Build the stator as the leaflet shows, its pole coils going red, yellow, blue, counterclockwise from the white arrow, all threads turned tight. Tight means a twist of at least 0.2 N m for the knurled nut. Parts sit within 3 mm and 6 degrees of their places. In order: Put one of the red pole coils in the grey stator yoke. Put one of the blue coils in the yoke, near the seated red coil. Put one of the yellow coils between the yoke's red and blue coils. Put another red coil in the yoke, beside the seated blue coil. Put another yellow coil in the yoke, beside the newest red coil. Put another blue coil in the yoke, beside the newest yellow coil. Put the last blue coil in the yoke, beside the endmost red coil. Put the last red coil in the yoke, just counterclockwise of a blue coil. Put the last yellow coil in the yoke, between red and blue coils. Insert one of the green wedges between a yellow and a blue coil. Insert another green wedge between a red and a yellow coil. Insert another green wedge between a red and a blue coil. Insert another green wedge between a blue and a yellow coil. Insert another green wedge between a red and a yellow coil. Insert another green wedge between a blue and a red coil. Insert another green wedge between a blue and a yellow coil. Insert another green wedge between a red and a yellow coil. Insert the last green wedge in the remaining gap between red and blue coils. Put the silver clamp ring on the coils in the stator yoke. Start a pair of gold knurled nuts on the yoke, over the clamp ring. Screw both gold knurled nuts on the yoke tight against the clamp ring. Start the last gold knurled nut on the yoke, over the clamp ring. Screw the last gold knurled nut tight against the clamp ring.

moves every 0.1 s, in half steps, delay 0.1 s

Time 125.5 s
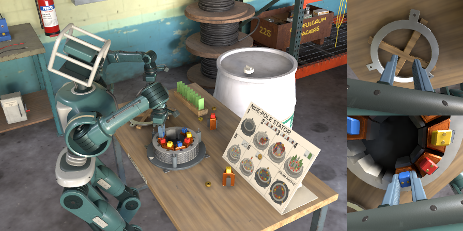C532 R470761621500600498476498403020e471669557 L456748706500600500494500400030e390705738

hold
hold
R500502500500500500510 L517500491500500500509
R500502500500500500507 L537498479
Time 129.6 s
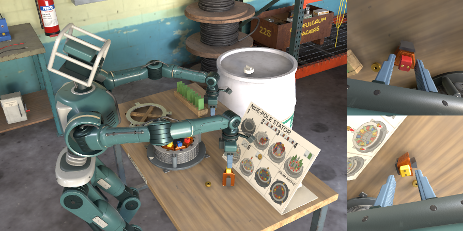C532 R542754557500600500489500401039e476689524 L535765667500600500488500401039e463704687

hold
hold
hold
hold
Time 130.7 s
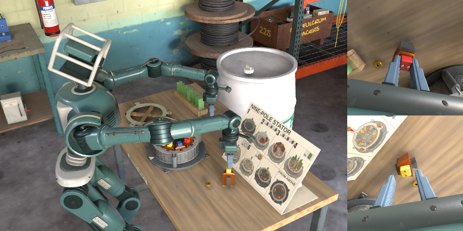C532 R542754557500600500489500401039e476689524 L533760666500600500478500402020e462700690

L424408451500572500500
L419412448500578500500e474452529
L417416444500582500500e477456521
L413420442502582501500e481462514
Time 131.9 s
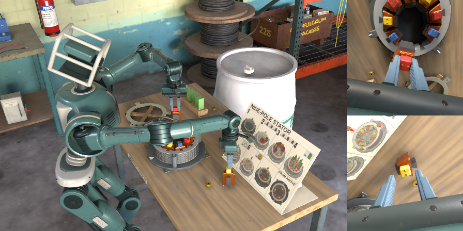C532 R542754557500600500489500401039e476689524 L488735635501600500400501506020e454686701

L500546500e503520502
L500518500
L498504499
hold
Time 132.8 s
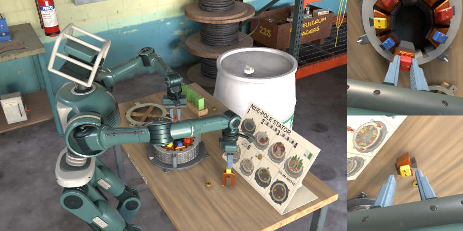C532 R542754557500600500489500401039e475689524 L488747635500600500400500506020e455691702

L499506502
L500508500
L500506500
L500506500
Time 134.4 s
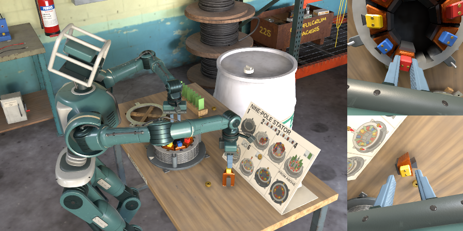C532 R542754557500600500489500401039e476689524 L488756636500600500400500506020e455696703

L500508500
L500508500
L500508500
L500506500
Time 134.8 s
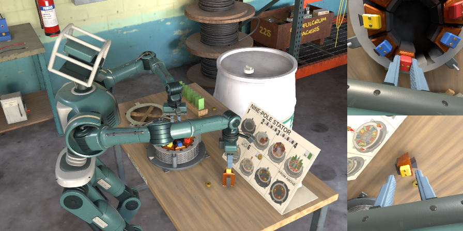C532 R542754557500600500489500401039e476689524 L488759636500600500400500506020e455697703

L498506499
L498506499
L500506500
L500504500
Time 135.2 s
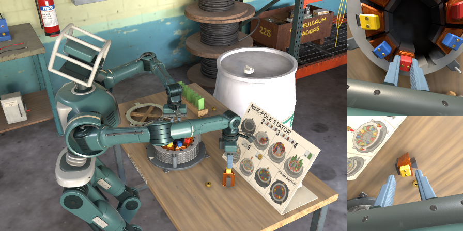C532 R542754557500600500489500401039e476689524 L488761636500600500400500506020e455698703

hold
hold
R500508500 L500502500500500500510
R498520499 L500502500498500499507
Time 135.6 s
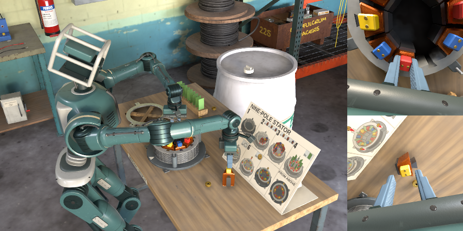C532 R542754557500600500489500401039e476689524 L488762636500600500400500506020e455699703

R497534501500498500500
R497542501
R497538501
R498526499
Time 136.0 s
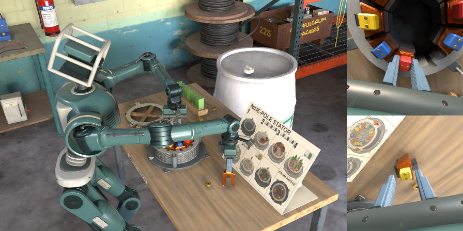C532 R542759557500600500490500400039e476692523 L488762636501600500400501506022e455699703

R500512500
hold
hold
R500500500500500500461
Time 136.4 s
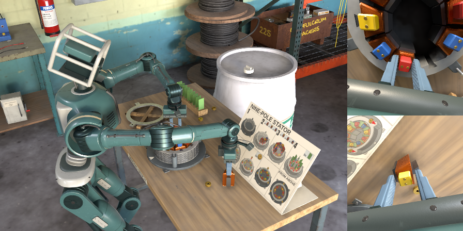C532 R542763557500600500490500400039e476694523 L488762636501600500400501506027e455699703

hold
hold
hold
hold
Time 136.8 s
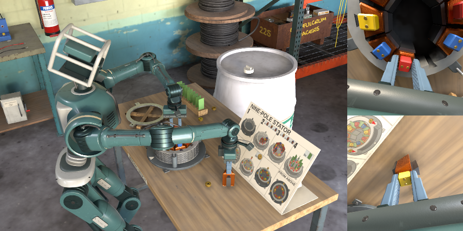C532 R542764557500600500490500400022e476694523 L488762636501600500400501506027e455699703

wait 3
R497484505500506500500 L500484500
R489466515501514498500 L500464504e496474500
R471442536501532498500e489452496 L500438521500498500500
R450426561501550498500e484436500 L500424541500496500523
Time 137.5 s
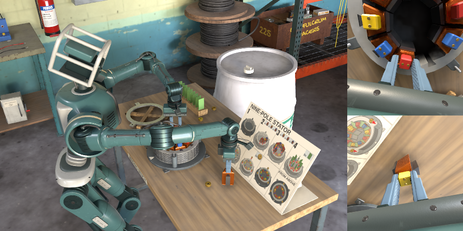C532 R541761558500600500486500401022e476692523 L488759637501600500400501506027e455697703

R434424580501568498500e483432506 L504432578500492500500
R427432590502578501500e482436515 L506454609502488501500
R423440592502586501500e484438525 L508470626502484501500
R419442595502590501500e480436535 L508478628500484500500
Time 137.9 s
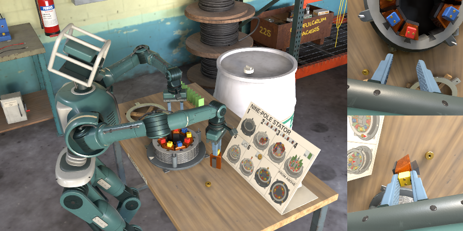C532 R530749570501600500450500413022e472679524 L488747648501600500400501502047e446691713

R419446595500594500500e477434545 L508484628500484500500
R419450595500598500500e477436554 L507486630500484500500
R418452596500598500500e473438561 L508488628500482500500
R417454595502598501500e467440567 L507492630503480499500
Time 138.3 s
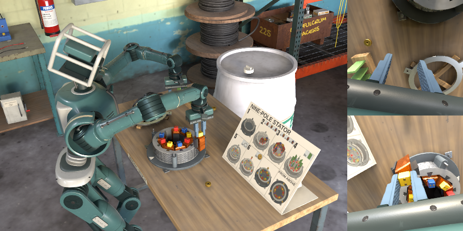C532 R511738591501600499405500470022e468666533 L490742678500600499401500489050e432693725

R417456595502596501500e461442574 L508494628503480499500
R417460595500592500500e456446579 L509496631503482499500
R416466597500586500500e453452584 L510500629500482500500
R416476597500580500500e450460585 L509502631500482500500
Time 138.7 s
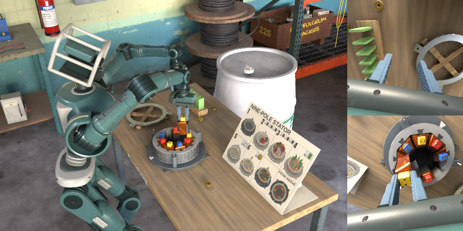C532 R494730611500600499407500537022e460654548 L491740705500600500403500476050e421695731

R422500589500570500500e459476582 L507506630503482499500
R435530576500556500500e469492576 L507510630503484499500
R459568544502532501500e501518551 L510518629503484499500
R485590515502512501500e529536526 L510524625503484499500
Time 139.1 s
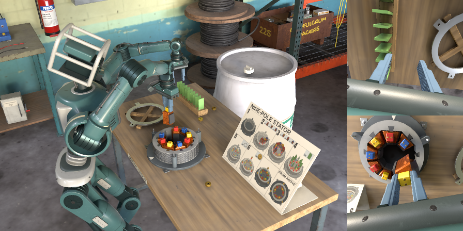C532 R479729628500600499433501575022e452648565 L491741729500600499406500465050e418697732

R500580500e534538512 L509532606503488499500
R501552498e526528507 L508538585503490499500
R500522500e515516502 L504540555
L505534528501496498500
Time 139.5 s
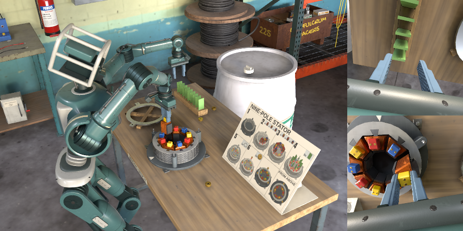C532 R476746631500600499441501581022e457655569 L492748755500600499411499455050e422699731

R501496498 L504520509
L502508501
hold
hold
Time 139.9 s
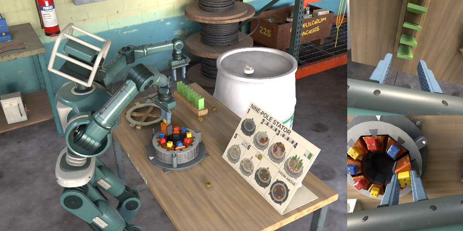C532 R476747631500600499441501581022e458656569 L493753758500600500412500453050e424700730

hold
hold
hold
L501498498
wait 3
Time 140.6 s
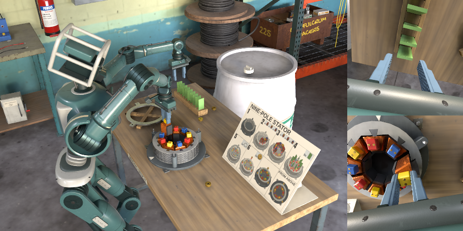C532 R476747631500600499441501581022e458656569 L493753758500600500412500453050e424700730

R500498500
R500500500500502500500
R500504500
R498506499e509508500
R498508499e514512496
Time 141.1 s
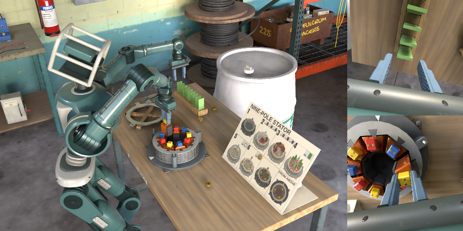C532 R476748631500600499441501581022e458656569 L493753758500600500412500453050e424700730

R500508500e514514496
R500506500e510512499
R500506500
R498506499
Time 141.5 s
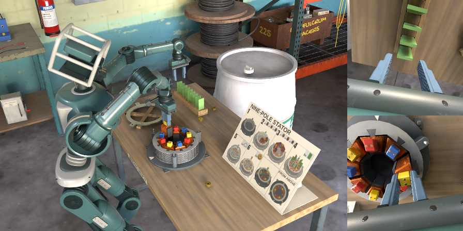C532 R476751631500600499441501581022e460659568 L493753758500600500412500453050e424700730

R498508499
R500508500
R500508500498500499500
R500506500
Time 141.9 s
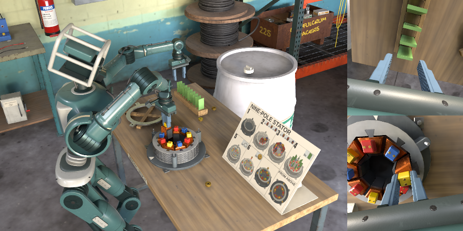C532 R476753631500600499441501581022e461660569 L493753758500600500412500453050e424700730

R500506500
R500508500
R498508499e508510498
R498508499e513512493
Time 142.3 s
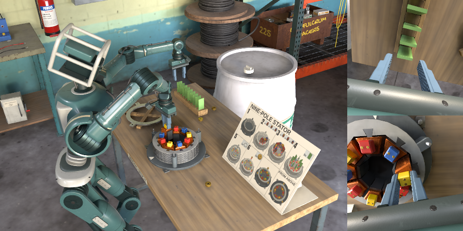C532 R476755631501600498441502581022e461660570 L493753758500600500412500453050e424700730

R500506500e513514493
R500506500
R500508500
R498508499
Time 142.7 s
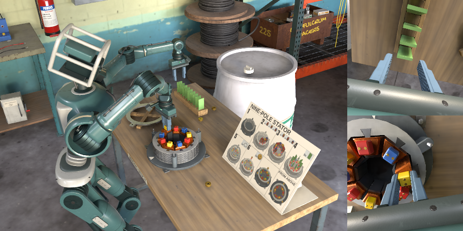C532 R476757631501600498441502581022e464663569 L493753758500600500412500453050e424700730

R498508499
R498506499
R498508499
R498508499
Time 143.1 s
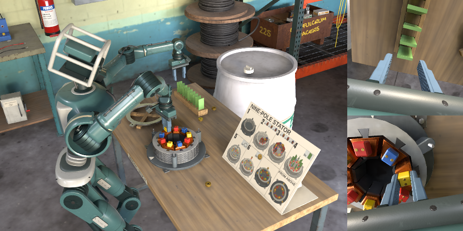C532 R476760631501600499441502581022e464664570 L493753758500600500412500453050e424700730

R500508500
R501504498
R501500498
hold
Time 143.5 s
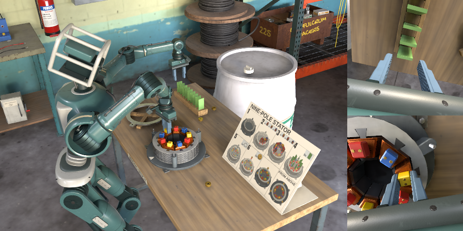C532 R476762631500600498441501581022e464665570 L493753758500600500412500453050e424700730

hold
R498502499500500500510 L499508502
R498502499500500500508 L499518502
L499536502
L499546502
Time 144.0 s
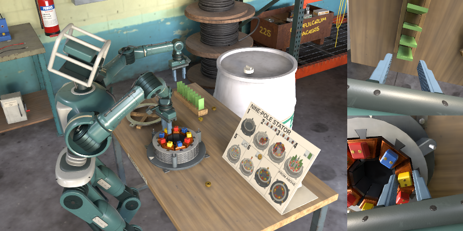C532 R476762631500600499441501581030e465665570 L493754758500600500412500453050e424701730

L498540503
L499526502
L500512500
L500506500
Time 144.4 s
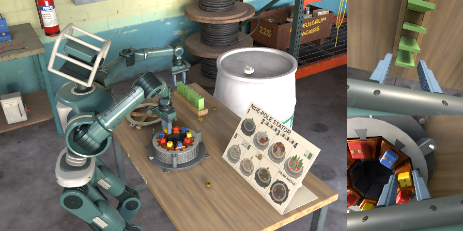C532 R476762631500600499441501581030e465665570 L493762759500600500412500453050e424704730

hold
L500500500500500500479
L500498500
hold
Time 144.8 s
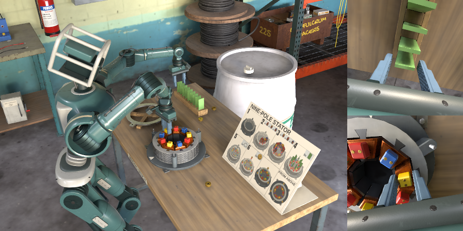C532 R476762631500600499441501581030e465665570 L493763759500600500412500453045e424704731

hold
hold
hold
R502484501 L500482500500500500493
R502462497 L500460500502500501504
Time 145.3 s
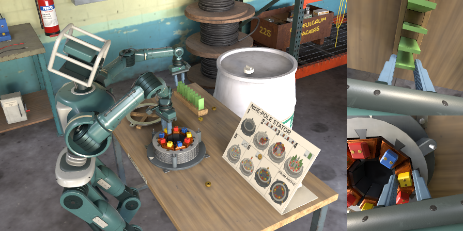C532 R476762631500600499441501581030e465665570 L493763759500600500412500453033e424704731

R503430486 L500426500
R502410467 L500398500
R505412434 L500378500e513452489
R505430402 L499374493500498500500e515446485
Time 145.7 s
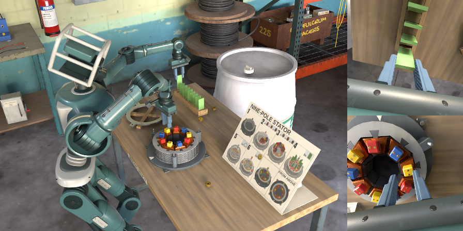C532 R477749628500600499441501581030e462659564 L493749759500600500412500453033e424700730

R507454380500500500500 L499386461500492500500
R508474371 L495408426500486500500
R509488370 L493436398500482500500
R508496367 L491458381497480501500
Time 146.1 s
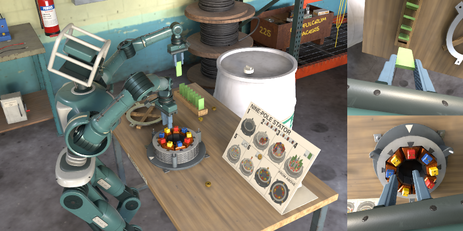C532 R478738605501600500441501581030e458652540 L493726751501600501414501449033e424691729

R508504367e478532368 L491476369497478501500
R508510367e484568356 L490486366497478501500e496492503
R510516368e480588356 L491492364497476501500e505488496
R511522366498502499500e467596367 L493498365497474501500e515488490
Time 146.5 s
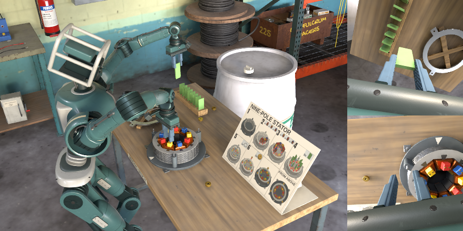C532 R479738578500600500441500581030e454658512 L491719726501600501423501436033e421689730

R508530367e453602380 L493502365497474501500e522490485
R508536371e444606395 L490506366497474501500e530486480
R506540387497502501500e443590422 L490508366497474501500e537484475
R504542406e451572445 L490510366497472501500e543482469
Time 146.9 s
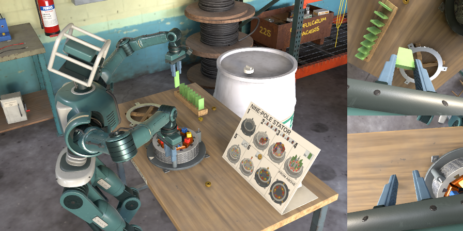C532 R481742555500600501441500581030e444679486 L490718702501600501434502425033e425687727

R503540437e468554466 L492512367497472501500e549480461
R503534465 L493514365497472501500e552478456
R502520485 L492518367497474501500e557480447
R500508496 L489518368497474501500e558480441
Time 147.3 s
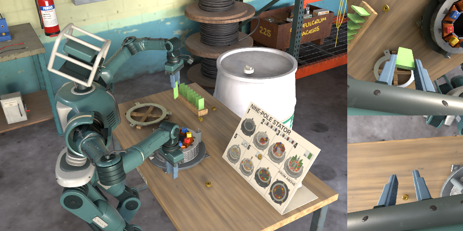C532 R482750538500600500442500581030e437691478 L489720675501600501450502413033e435682719

L489520368497474501500e559480432
L491522369499474502500e559480423
L493524370499476502500e557484415
L493526370497476501500e554488408
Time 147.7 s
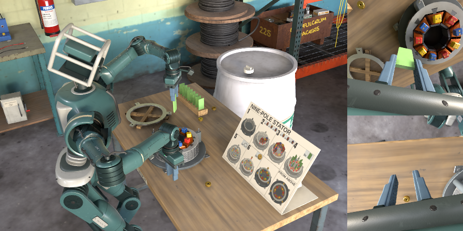C532 R482752537500600500442500581030e436692478 L487724644500600501470501405033e447678706

L493530370498478499500e549494404
L492532374498480499500e544498401
L493536386498482499500e537504406
L495538403498484499500e528508417
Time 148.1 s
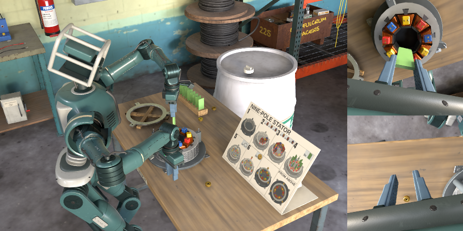C532 R482752537500600500442500581030e436692478 L486729621500600501483501401033e457676686

L497536432498490499500e519510442
L499530461498494499500
L500516484
hold
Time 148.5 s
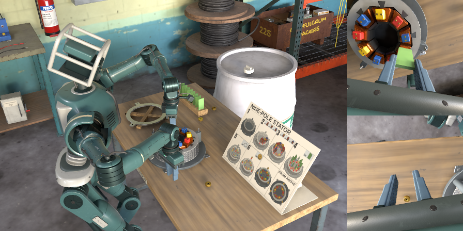C532 R482752537500600500442500581030e436691478 L485737602501600501493501400033e462677672

L500500500
hold
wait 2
L502508501
L503518502
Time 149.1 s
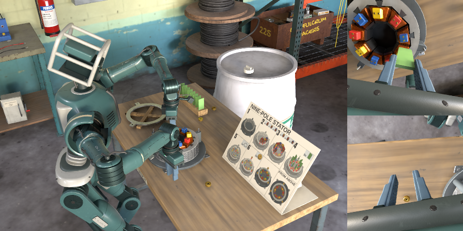C532 R482752537500600500442500581030e436691478 L485738602501600500494501400033e462678672

L503526502
L502528501
L500524500
L498522499
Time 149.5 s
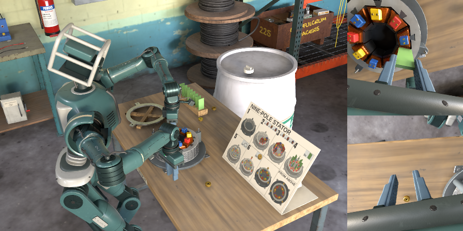C532 R482752537500600500442500581030e436691478 L486742602501600501494501400033e463680672

L500522500
L499526502499500502500
L499532502
L501538503497500501500
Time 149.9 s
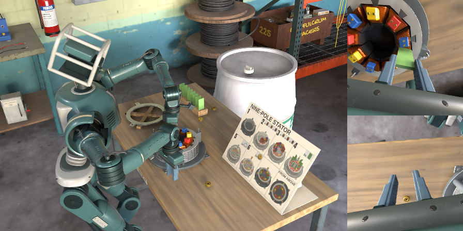C532 R482752537500600500442500581030e436691478 L486747602500600500494500400033e464683672

L501540503
L500540500e504514497
L500536500
L500530500
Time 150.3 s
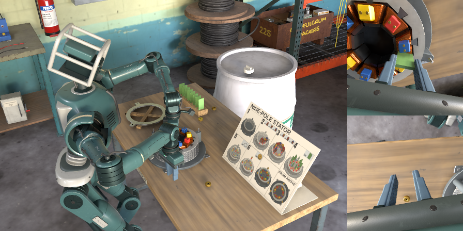C532 R482752537500600500442500581030e436692478 L486756602500600499494499400033e465687673

L500524500
L499518502
L500510500
hold
